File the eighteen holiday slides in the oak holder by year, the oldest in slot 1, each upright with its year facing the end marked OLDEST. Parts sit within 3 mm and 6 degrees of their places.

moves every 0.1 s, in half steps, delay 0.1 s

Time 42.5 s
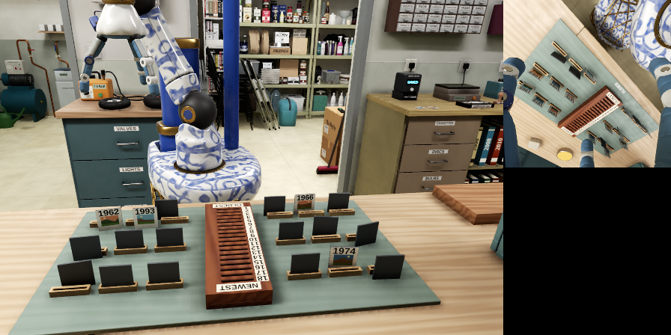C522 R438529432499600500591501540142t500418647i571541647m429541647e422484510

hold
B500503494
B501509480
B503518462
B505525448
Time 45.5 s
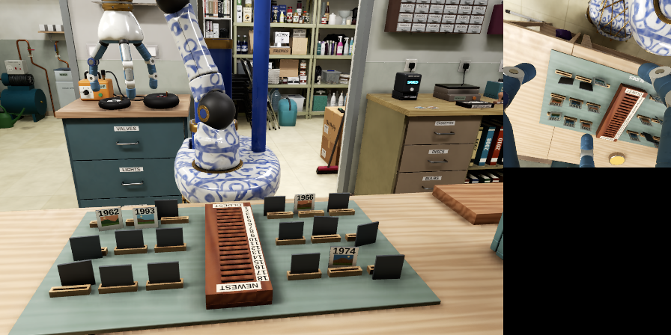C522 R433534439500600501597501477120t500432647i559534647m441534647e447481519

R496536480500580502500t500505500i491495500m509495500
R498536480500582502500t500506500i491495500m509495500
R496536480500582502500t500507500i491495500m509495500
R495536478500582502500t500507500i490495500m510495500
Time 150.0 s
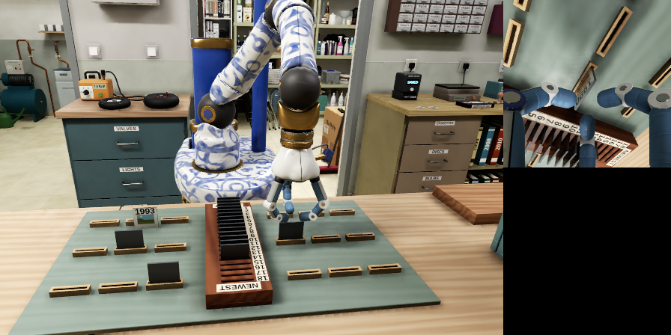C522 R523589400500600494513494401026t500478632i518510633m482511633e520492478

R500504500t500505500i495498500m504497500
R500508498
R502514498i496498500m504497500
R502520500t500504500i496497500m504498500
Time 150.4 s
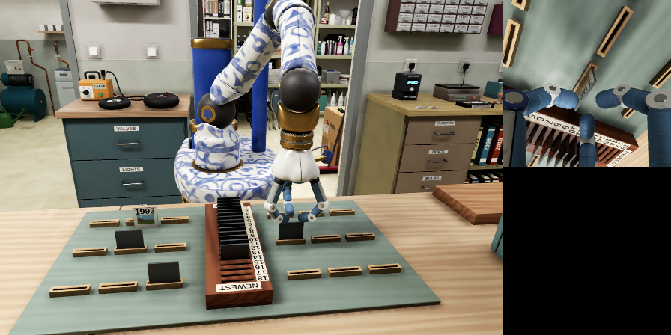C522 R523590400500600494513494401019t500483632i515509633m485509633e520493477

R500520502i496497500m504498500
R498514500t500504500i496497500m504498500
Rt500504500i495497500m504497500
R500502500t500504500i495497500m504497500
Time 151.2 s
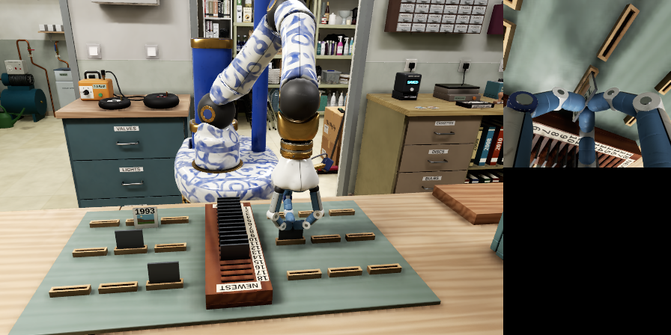C522 R523594400500600494513494401005t500488633i508505633m492504634e521493476

R500490500t500506497i493496496m505497495
R500486500t500509495i490494493m508496492
R500482500i491494493m509495492
R498474498
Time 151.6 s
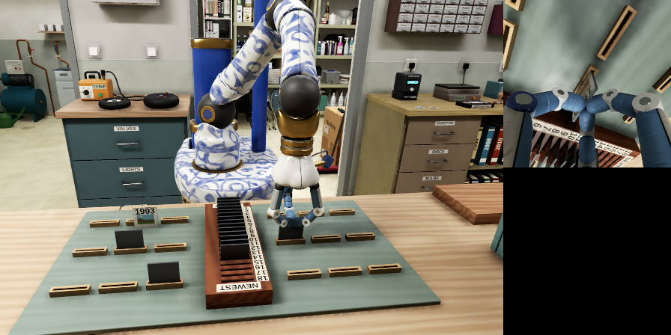C522 R523592400500600494513494401001t500489632i506504632m493504633e520492477

R491452491i491494493
R479432480502500498500e480488500
R456430457501500494500e473494479
R434442436501500492500e468502452
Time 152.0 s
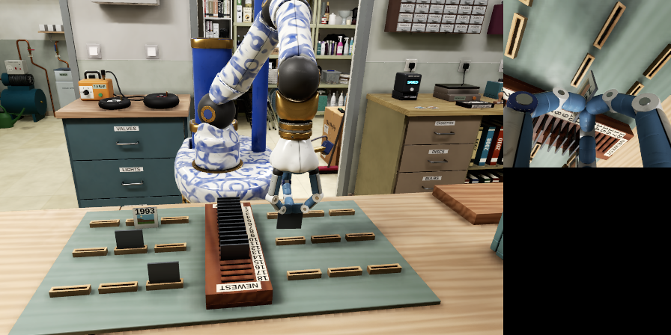C522 R520581397501600494513494401001t500489632i506504632m493504632e516490476

R417466420501500490500e467514428
R415488416501500488500e465526416
R422498423501500490500e464532420
R434500436501500492500e466530434
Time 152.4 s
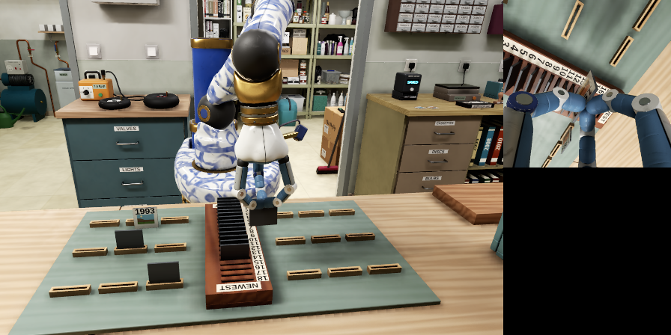C522 R504575380509599496513494401001t500489632i505504632m493504632e509495460

R457508461499500494500e478522456
R479518480
R495530493
R498540498
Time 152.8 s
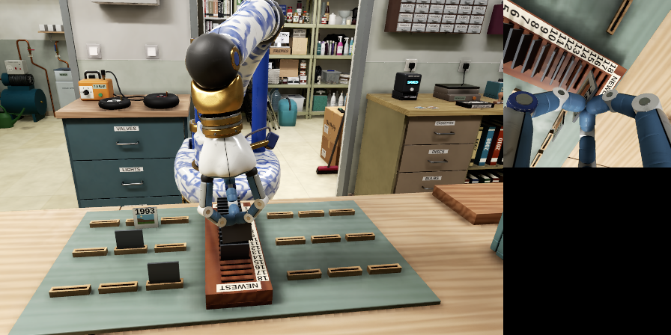C522 R496577372513599496513494401001t500489632i505504632m493504632e506499453

R500536500
R500522502
hold
R500502500
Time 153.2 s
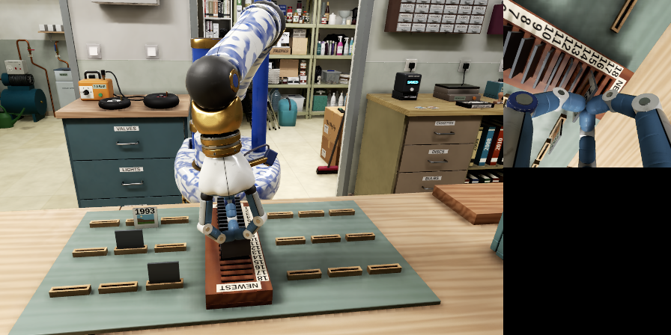C522 R496584372512599496513494401001t500489632i505504632m493504632e506500452

hold
hold
R498506500500500496500
R496512500501498492500
R494518501
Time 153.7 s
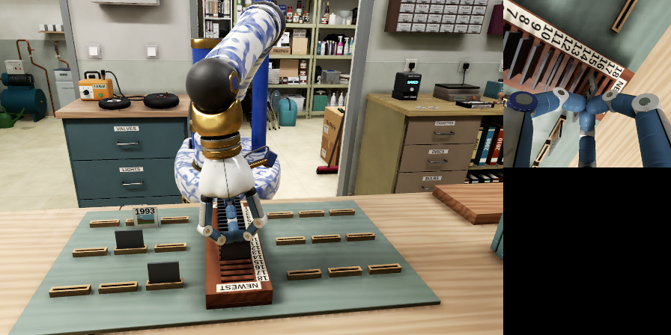C522 R496585372514599496513494401001t500489632i505504632m493504632e505500451

R492520501
R500518502499500506500
R506512501498500514500
R510508501498500516500
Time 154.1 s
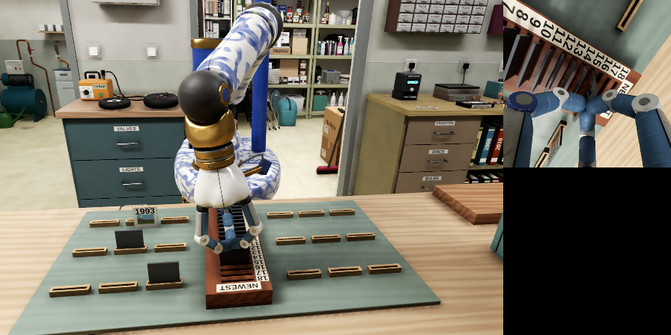C522 R495589373513599496514494401001t500489632i505504632m493504632e507501451

R508506501498500514500
R504502500499500510500
hold
hold
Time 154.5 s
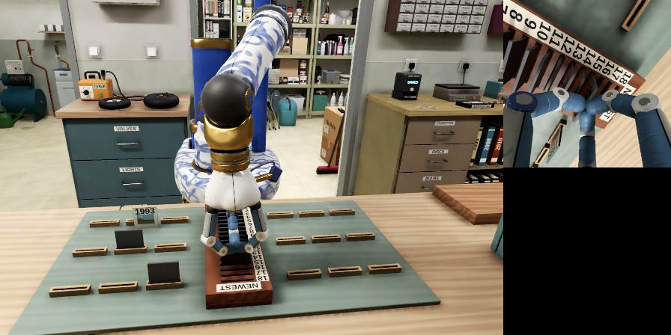C522 R496590373504600495514494401001t500489632i505504632m493504632e510502452

hold
Rt500504498i496497497m504497497
R500498500t500501500i499500500m501500500
R500496500t500499500i501500500m499500500
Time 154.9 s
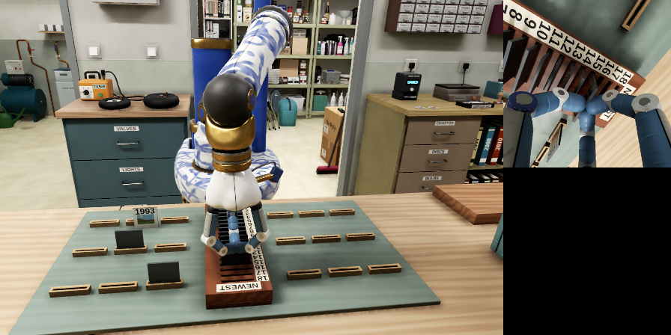C522 R496589373504600495514494401002t500489633i506505632m493504633e510502452

R500494500t500498500i501501500m499501500
R500494500t500497499i502501499m498501499
R500494502500502500500t500497499i502501499m498501499
R497490504500508498500t500491500i509505500m492505500
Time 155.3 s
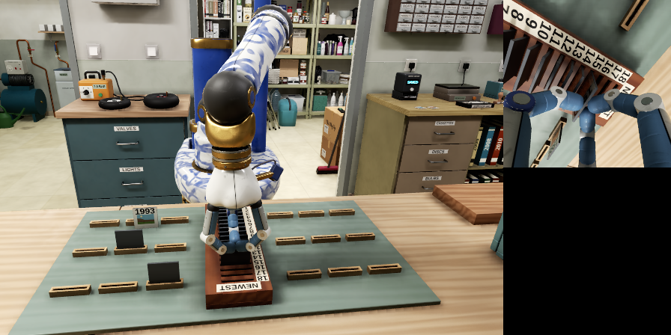C522 R496588373504600495514494401007t500486632i508506632m491506632e510502452

R489486509502518498500i510505500m491505500
R474486521504544498500t500495500e507494511
R460490533506572499500i505502501
R449494543508592499500i503501501m498501500
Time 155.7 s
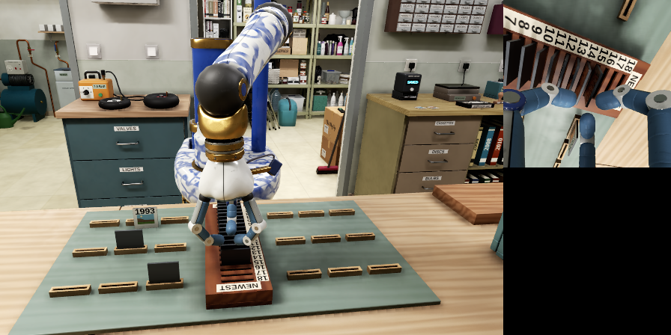C522 R491586377504600496483496402025t500479632i517510632m483510632e511500455

R441498548508602497500
R439500548508606499500e513502508
R441500548508606499500e519510504
R442502550508606501500e518512500
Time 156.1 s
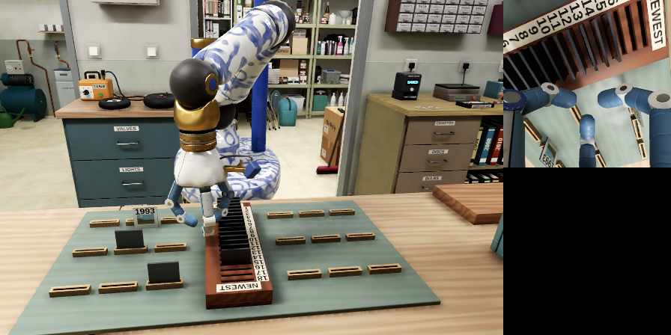C522 R479586387503600498419501441026t500479632i518511633m482511633e514500457

R440500550508606501500e516512498
R442500550508606503500e515516492
R441500548506606503500e515520488
R441500548506606503500e514524484
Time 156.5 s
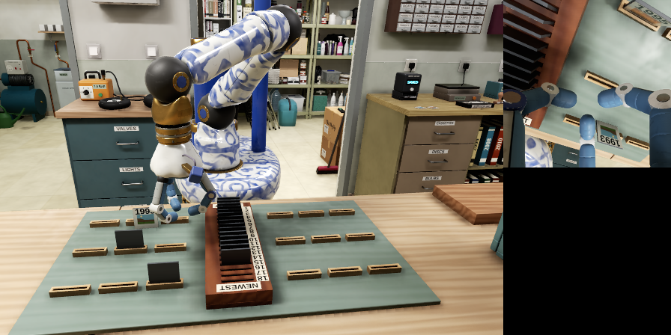C522 R466585397501600501401501515026t500479632i518511633m482511633e517503456

R439500548507606505500e509528479
R439502548507606505500e509530475
R441502548505604505500e504532471
R447508545505596507500e502534469
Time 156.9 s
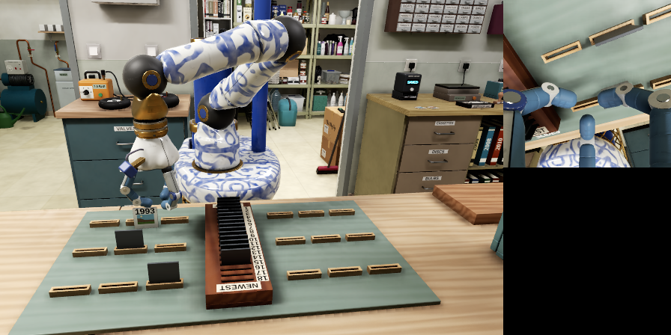C522 R453586407500600504441497580026t500479632i518511633m482511633e518509451

R454516538505584507500e500536470
R469516526503558506500e499528476
R484512514502532502500
R493506507
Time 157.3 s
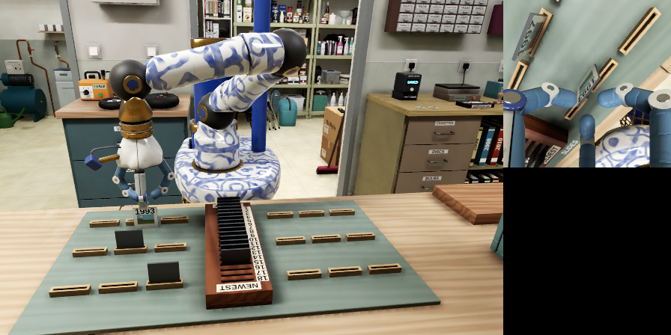C522 R446589413499600506482494598026t500479632i518511633m482511633e518514446

hold
hold
hold
R500504498t500505500i496497500m504497500
R500510498500500502500
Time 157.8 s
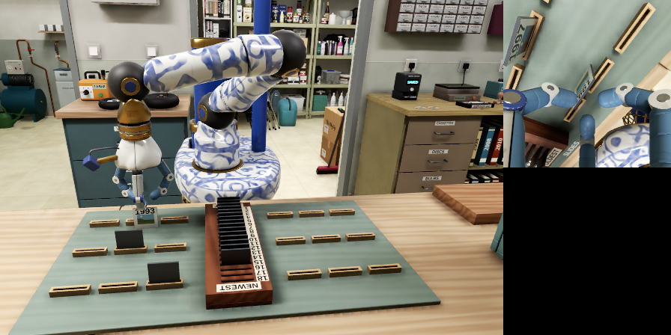C522 R445589413499600506483494598025t500480632i518511633m482510633e518514446

R500516500t500505500i495497500m504497500
R500520500t500504500i495497500m504498500
R500518500i495498500m504498500
R500514500t500503500i495497500m504498500
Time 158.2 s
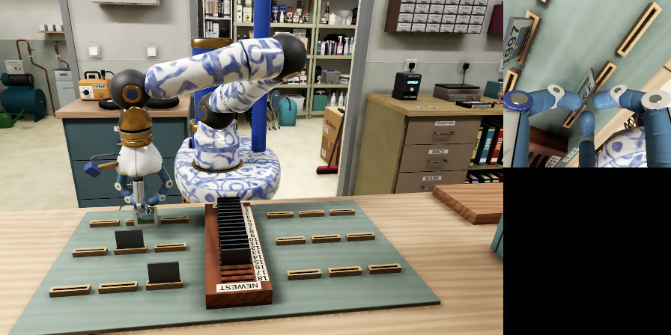C522 R445593413498600506483493598013t500486632i512507633m487507633e518516445

Rt500504500i495497500m504497500
R500502500t500504500i495497500m504497500
Rt500504500i495497499m505497500
Rt500499500i500500499m505497500
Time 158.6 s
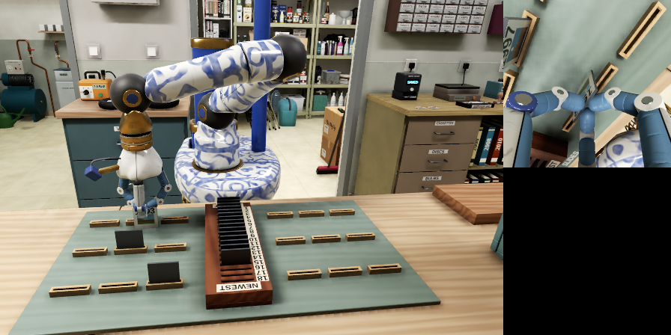C522 R445594413498600506483493598005t500489633i508505634m491505633e518516445

R500496500m505497499
R502492498500498500500t500502498i496497497m503498497
R503484496500492500500t500506496i492495495m505497494
R511474491500480500500t500509495i489494493m508496492
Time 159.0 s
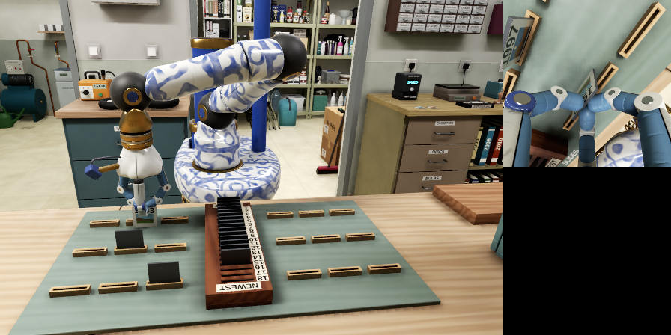C522 R446592413498600506480493598002t500488632i507504632m493504633e518515445

R526450479500454502500
R540430465498428502500i492495494m508495493e516464544
R551426455496410502500
R556438451496398502500
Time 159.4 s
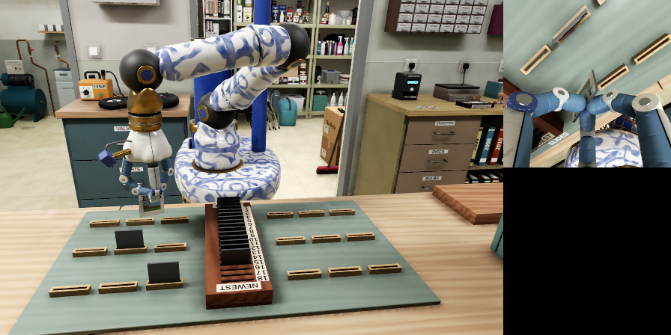C522 R453579406494600503438494578001t500489632i506505632m493504632e521508454

R560464448496394502500
R560486446496394502500e494468533
R560496446496394500500e489474524
R560498448496392499500e480472519
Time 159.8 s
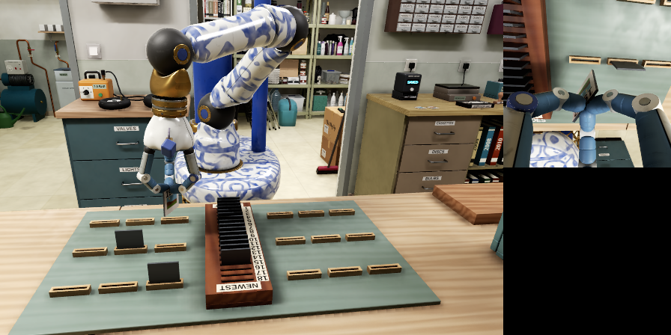C522 R467575395493600496401493511001t500489632i506505632m493504632e519501461

R558500448494392499500e473474511
R558500446494394499500e470478504
R558498446496394497500e467484492
R558498446496394497500e466490482
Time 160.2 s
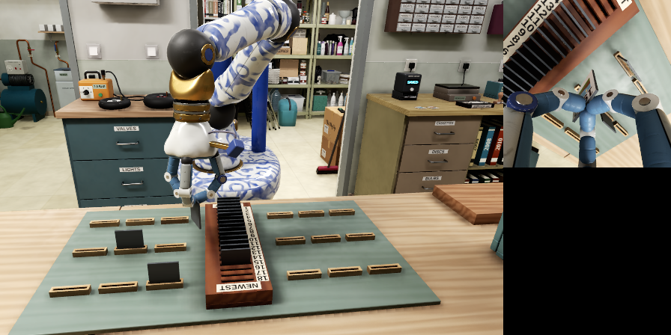C522 R480575383500600490422494438001t500489632i506505632m493504632e513496462

R558498446496394497500e467500474
R558498446497394494500e469510464
R552498451497404494500
R543500458498418496500
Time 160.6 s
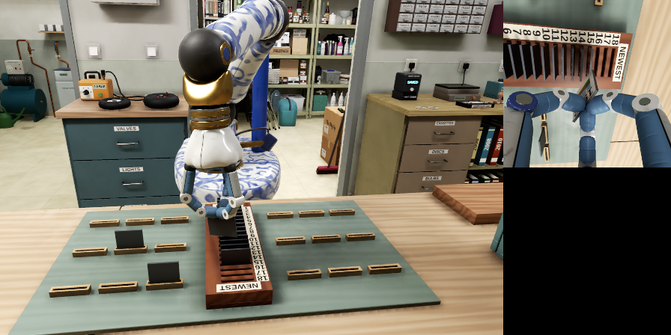C522 R492574373510599493486494401001t500489632i506505632m493504632e507498455

R529508474500446498500
R514516486500472498500
R505530495
R500542500500498498500
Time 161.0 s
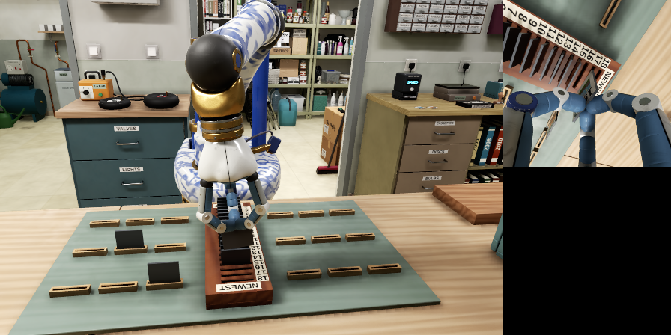C522 R496578369512599496513494401001t500489632i506505632m493504632e506501450

R500538500
R498522500
R498510500
hold
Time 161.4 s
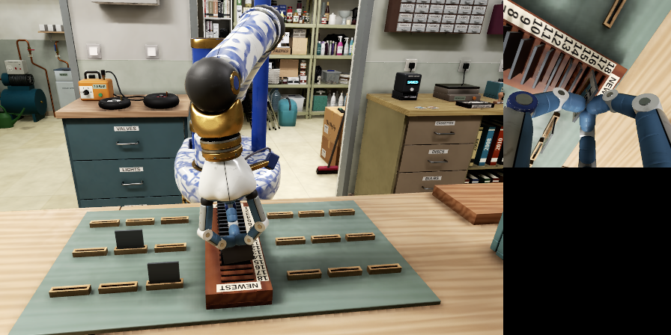C522 R496584369513599496513494401001t500489632i506505632m493504632e506502449

hold
hold
R500506502498498502500
R498512502499498504500
R494518501
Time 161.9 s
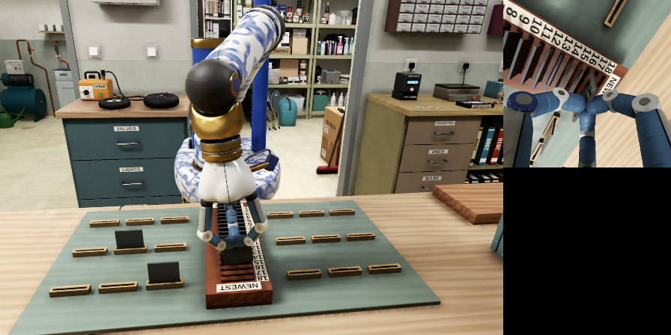C522 R496585369512599495514494401001t500489632i506505632m493504632e507502449

R492520501500500502500e507512493
R498518500499500508500
R508512501498500514500
R510506501498500516500
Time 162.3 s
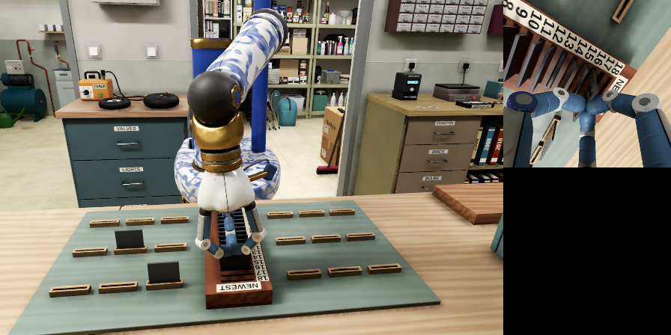C522 R496589369507600495514494401001t500489632i505505632m493504632e510505449

R506504501500500514500
R504502500499500508500
hold
hold
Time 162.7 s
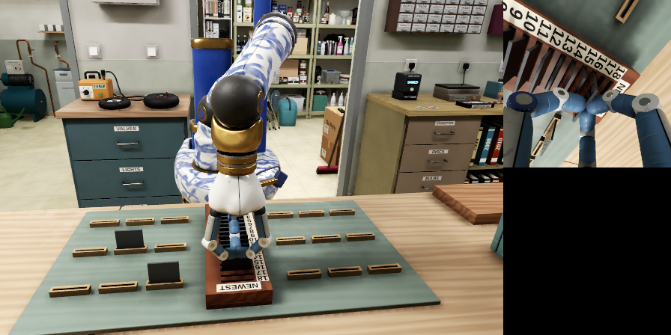C522 R497590369499600494514494401001t500489632i505505632m493504632e513506450

hold
R500498500t500503498i496497497m504497497
R500496500t500499500i499500500m501500500
R500496500i501500500m499500500
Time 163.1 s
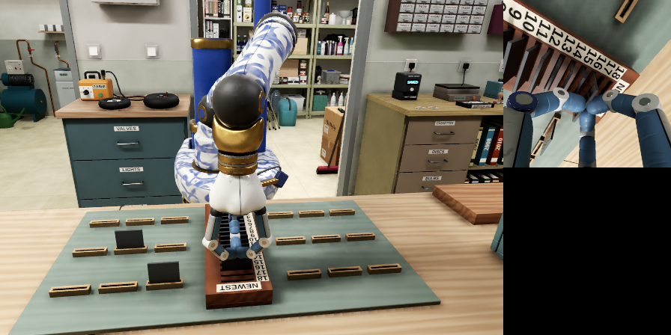C522 R497589369499600494514494401002t500489632i506505632m493504633e513506450

R500496500t500498500i501501500m499501500
R500494500t500498499i502501499m498501499
R498492500t500497499i502501499m498502499
R488490499t500492500i509505500m492505500
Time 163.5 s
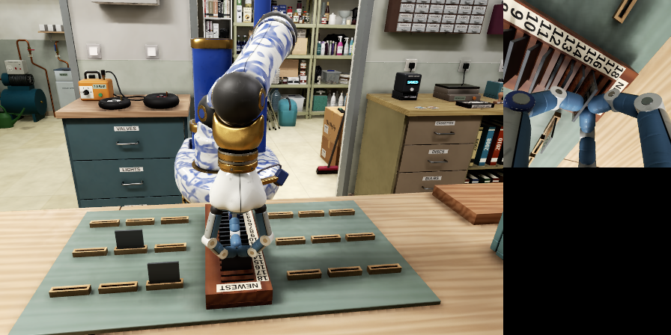C522 R497588369499600494515494401007t500486632i508506632m491506632e513505451

R473486497t500492501i510505501m491505501
R439486494t500495501i509504501
R404492492m495502500
R386504490500502498500e452504468
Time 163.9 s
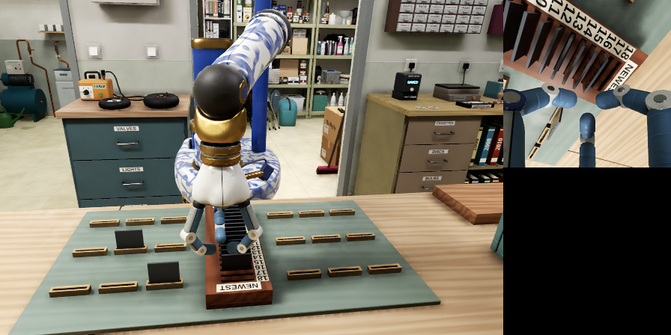C522 R484586368499600494514494401025t500479633i517510633m483510633e507504448

R392512489e453512466
R424516491i501500500
R457514495
R484508498
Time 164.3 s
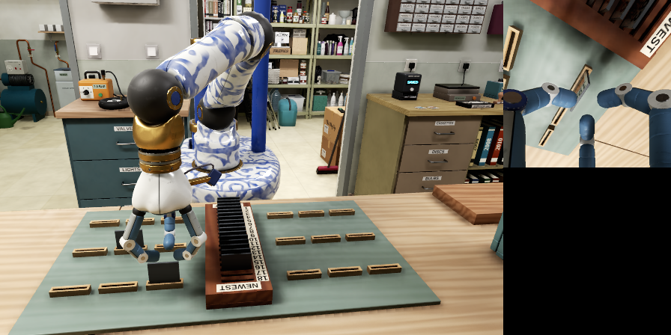C522 R468589366501600494514494401026t500479633i518510633m481511633e499506442

hold
hold
hold
hold
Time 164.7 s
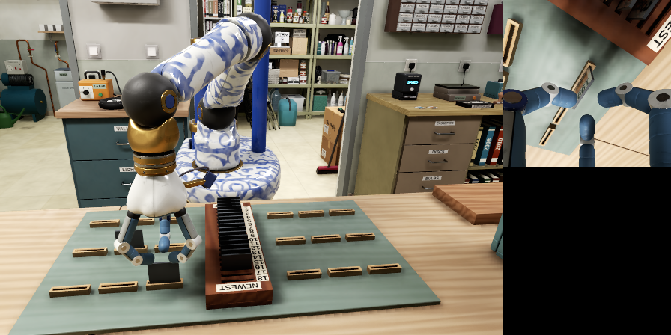C522 R467589366500600494514494401026t500479633i518510633m481511633e499506442

hold
hold
R498504500t500503500i497499500m502499500
R498508502t500505500i495498500m504498500
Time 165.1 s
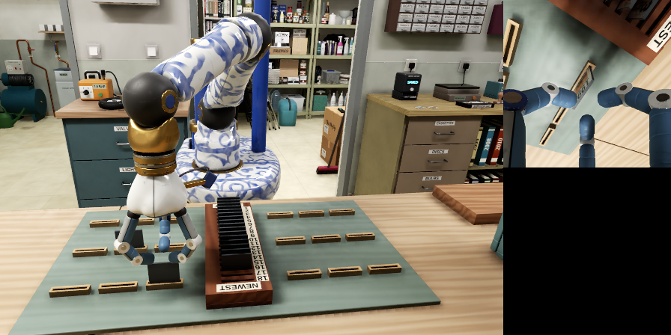C522 R467589366500600494514494401026t500480633i518510633m482511633e499506442

R500516502t500505500i495497500
R500522500t500504500i495497500m504497500
R500520500t500504500i495497500m504497500
R500514500t500504500i495497500m504497500
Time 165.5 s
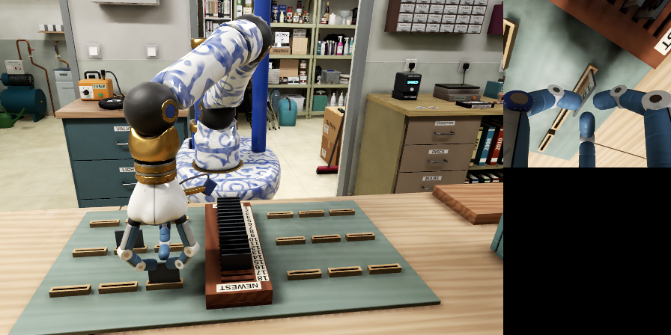C522 R467593366500600494514494401014t500485633i512507633m486508633e499507441

R500508500t500504500i495497500m505498500
Rt500505500i495497500m505498500
R500500500t500500499i495497500m505498500
Rt500499500i500500499m505497500
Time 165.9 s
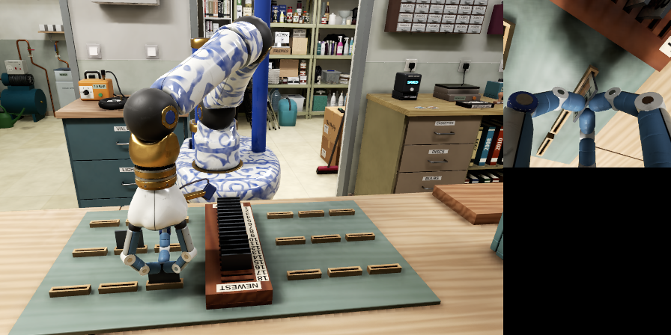C522 R467594366500600494514494401005t500489633i508505634m491506633e499508441

R500498500m505497499
R500494500t500501499i498498498m501499498
R500488500t500504497i494496496m503498496
R500486500t500507496i490494494m506496494
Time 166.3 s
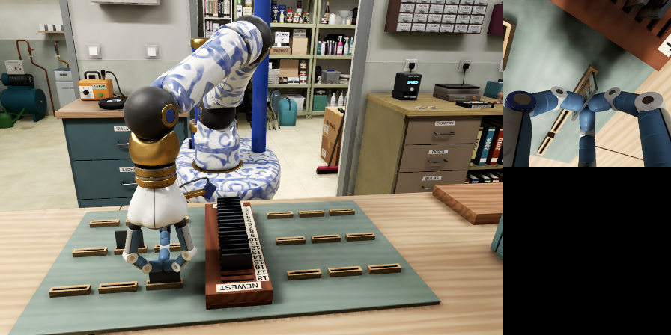C522 R467593366500600494514494401003t500488632i507504633m493504633e499507441

R500482500t500508496i490494493m509495493
R500474502502500500500t500507496
R502452502
R510432499
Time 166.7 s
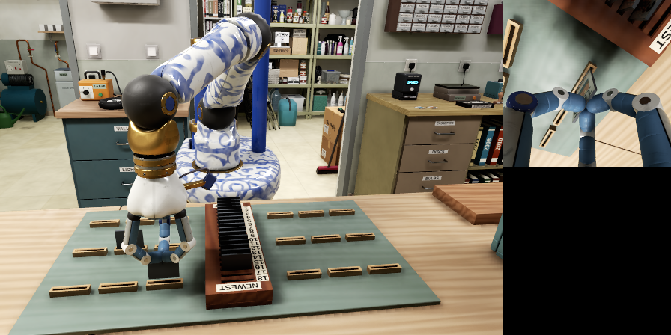C522 R467587366500600494514494401002t500489632i507504633m493504632e498505443

R534430500500500496500e506482517
R560442499501500492500e514488516
R590466497501500490500e522494513
R604488497502500488500e526500511
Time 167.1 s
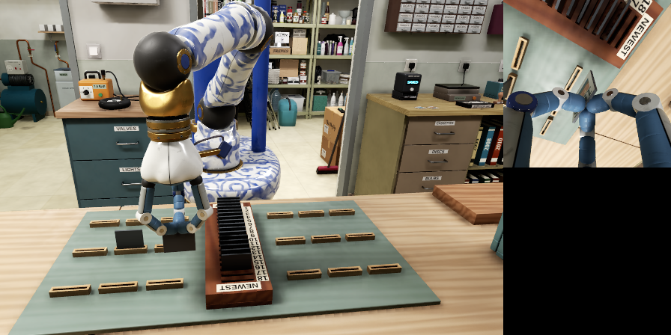C522 R479575366505600494513494401002t500489632i507504633m493504632e501502446

R598504498502500488500e525504507
R578518498501500490500e521506503
R546532498e514510498
R520542500500500496500e509512495
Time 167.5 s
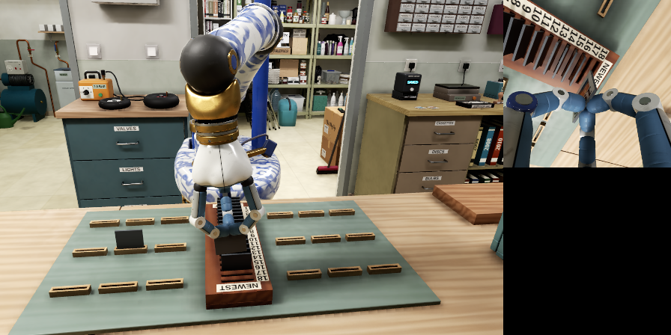C522 R496578366511599495513494401002t500489632i507504633m493504632e506504447

R504536500
R500522500
hold
hold
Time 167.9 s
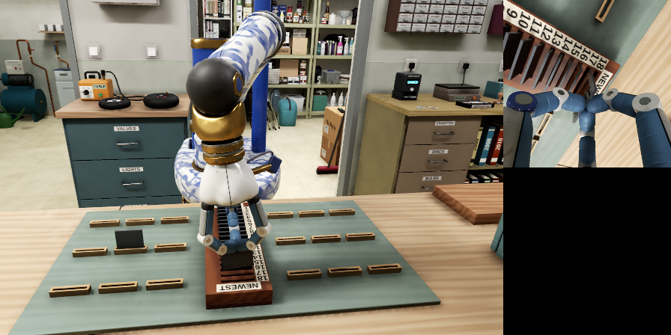C522 R497584366512599495513494401002t500489632i507504633m493504632e506505447

hold
R498506500500500498500
R496514500500502496500
R494518501500502496500
R494520501
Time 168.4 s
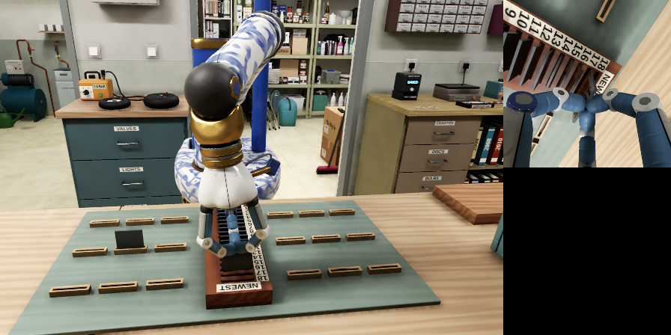C522 R496586366514599495512493401002t500489632i507504633m493504632e506505446

R500518500501500506500
R506512501498500514500
R510506501498500518500
R508504501498500516500
